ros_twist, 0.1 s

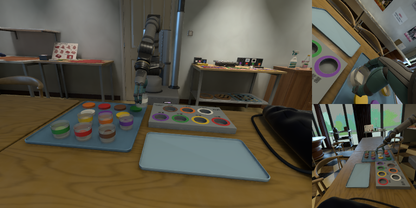R 504 0 99, 0 -1 -100, 99 -12 0, 45, tips 13 10 104, 20 69 106, 6 67 106. Base. Camera 1076 102 299, -93 -6 -36, -9 100 4

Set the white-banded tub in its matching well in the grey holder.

twist: {linear: {x: -0.064, y: 0.224, z: 0.000}, angular: {x: 0.02, y: 0.02, z: 0.27}}
gripper: {position: 0.030}
thumb: {thumb_x: 0.000, thumb_y: 0.000, thumb_z: 0.000}
index: {index_x: 0.000, index_y: 0.000, index_z: 0.000}
middle: {middle_x: 0.000, middle_y: 0.000, middle_z: 0.000}
cmd_vel: {linear: {x: 0.000, y: 0.000}, angular: {z: 0.00}}
